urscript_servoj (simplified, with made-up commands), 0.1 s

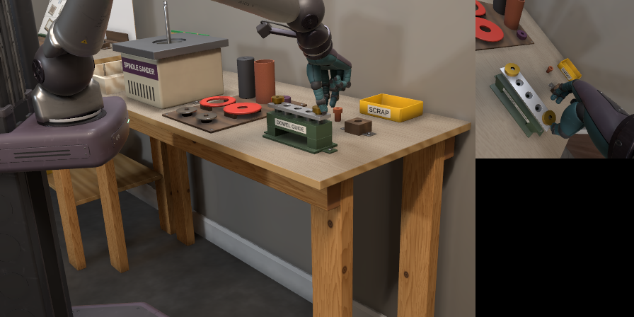R joints 49 52 64 92 -19 40 -51, 585 35 94, 1 -1 -100, 53 85 0, 44, tips 0 17 122, 24 77 125, 6 76 125, -10 40 66, -21 40 59. Torso joints 560. Base. Camera 412 -1157 421, -1 94 -34, 100 -1 -6
servoj([0.8542, 0.9024, 1.1092, 1.6053, -0.3381, 0.6894, -0.8914])
rq_move(138)
set_thumb([0.000, 0.017, 0.122])
set_index([0.024, 0.077, 0.125])
set_middle([0.006, 0.076, 0.125])
set_ring([-0.010, 0.040, 0.066])
set_little([-0.021, 0.040, 0.059])
set_torso([0.560])
set_base([0.000, 0.000, 0.0000])

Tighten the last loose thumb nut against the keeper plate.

servoj([0.9010, 0.9042, 1.1239, 1.6256, -0.3294, 0.7011, -0.9168])
rq_move(115)
set_thumb([0.018, 0.008, 0.124])
set_little([-0.022, 0.040, 0.058])
set_base([0.000, 0.000, 0.0007])
